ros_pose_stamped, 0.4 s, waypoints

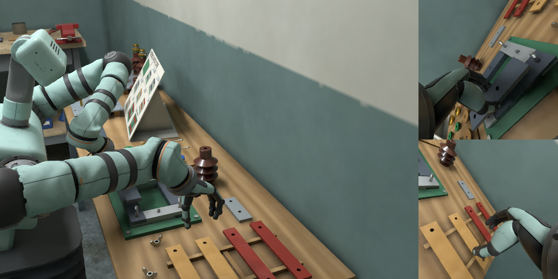R 451 -373 950, 0 1 -100, 97 26 0, 54, tips 12 6 105, 18 72 105, 4 72 106. L 359 -22 877, 1 15 -99, -100 1 0, 34, tips 12 -17 104, 17 -63 105, 3 -64 105. Base. Camera 170 -1143 1493, 34 85 -40, 93 -37 -2
right_pose: {position: {x: 0.4510, y: -0.3732, z: 0.9500}, orientation: {x: -0.608, y: -0.794, z: -0.002, w: 0.002}}
right_gripper: {position: 0.0535}
right_thumb: {thumb_x: 0.0125, thumb_y: 0.0059, thumb_z: 0.1046}
right_index: {index_x: 0.0181, index_y: 0.0718, index_z: 0.1053}
right_middle: {middle_x: 0.0038, middle_y: 0.0722, middle_z: 0.1056}
left_pose: {position: {x: 0.3590, y: -0.0220, z: 0.8774}, orientation: {x: -0.701, y: 0.710, z: 0.051, w: 0.055}}
left_gripper: {position: 0.0336}
left_thumb: {thumb_x: 0.0123, thumb_y: -0.0172, thumb_z: 0.1044}
left_index: {index_x: 0.0174, index_y: -0.0633, index_z: 0.1051}
left_middle: {middle_x: 0.0034, middle_y: -0.0636, middle_z: 0.1052}
base: {forward: 0.0000, left: 0.0000, turn_left: 0.000}

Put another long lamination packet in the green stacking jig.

right_pose: {position: {x: 0.4509, y: -0.3732, z: 0.9501}, orientation: {x: -0.608, y: -0.794, z: -0.002, w: 0.002}}
right_gripper: {position: 0.0541}
right_thumb: {thumb_x: 0.0126, thumb_y: 0.0053, thumb_z: 0.1046}
right_index: {index_x: 0.0181, index_y: 0.0720, index_z: 0.1053}
right_middle: {middle_x: 0.0039, middle_y: 0.0730, middle_z: 0.1056}
left_pose: {position: {x: 0.3587, y: -0.0221, z: 0.8665}, orientation: {x: -0.700, y: 0.710, z: 0.051, w: 0.055}}
left_gripper: {position: 0.0187}
left_thumb: {thumb_x: 0.0131, thumb_y: -0.0433, thumb_z: 0.0963}
left_index: {index_x: 0.0170, index_y: -0.0467, index_z: 0.1010}
left_middle: {middle_x: 0.0038, middle_y: -0.0542, middle_z: 0.1030}
